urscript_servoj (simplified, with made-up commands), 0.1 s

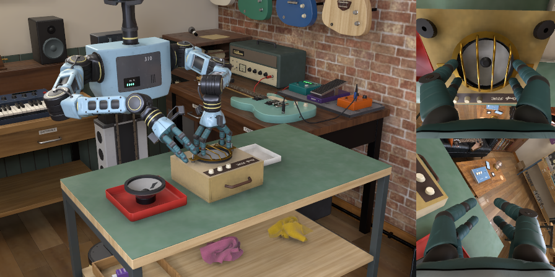R joints 75 39 -71 80 -124 45 -111, 722 -160 196, 77 29 -56, 62 -51 59, 28, tips 19 -22 131, 19 22 131, -19 22 131, -19 -22 131. L joints 84 3 -75 49 -105 97 136, 583 28 126, 0 0 -100, -2 100 0, 91, tips 19 53 132, 19 -54 131, -19 -53 131, -19 54 131. Torso joints 707. Base. Camera 1906 -893 770, -77 53 -36, 57 82 -1
right: servoj([1.3084, 0.6874, -1.2340, 1.4043, -2.1639, 0.7777, -1.9305])
right: rq_move(191)
right: set_thumb([0.019, -0.022, 0.131])
right: set_index([0.019, 0.022, 0.131])
right: set_middle([-0.019, 0.022, 0.131])
right: set_ring([-0.019, -0.022, 0.131])
left: servoj([1.4646, 0.0486, -1.3052, 0.8609, -1.8298, 1.6937, 2.3760])
left: rq_move(47)
left: set_thumb([0.019, 0.053, 0.132])
left: set_index([0.019, -0.054, 0.131])
left: set_middle([-0.019, -0.053, 0.131])
left: set_ring([-0.019, 0.054, 0.131])
set_torso([0.707])
set_base([0.000, 0.000, 0.0000])

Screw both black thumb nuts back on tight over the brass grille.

right: rq_move(190)
right: set_thumb([0.019, -0.022, 0.132])
right: set_middle([-0.019, 0.023, 0.132])
left: servoj([1.5050, 0.0423, -1.2888, 0.8533, -1.8136, 1.7333, 2.3759])
left: rq_move(45)
left: set_thumb([0.019, 0.054, 0.132])
left: set_middle([-0.019, -0.054, 0.131])
set_base([0.000, 0.000, -0.0002])
